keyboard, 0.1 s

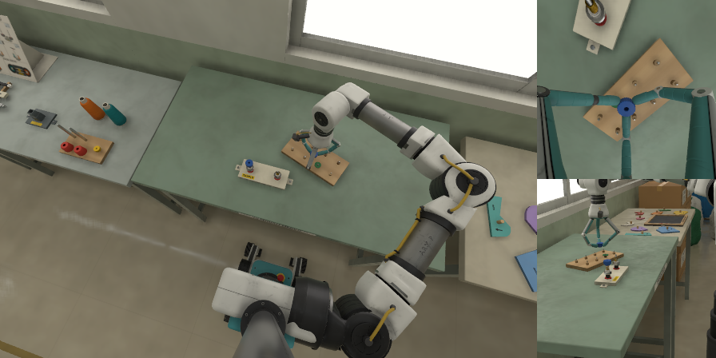R 164 852 417, 0 100 1, 38 -1 92, 23, tips 0 -18 166, 15 8 167, -17 9 167. Camera 1804, 0 93 36, 100 0 0

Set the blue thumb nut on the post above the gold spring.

> a20 r3 s9 q10 x15
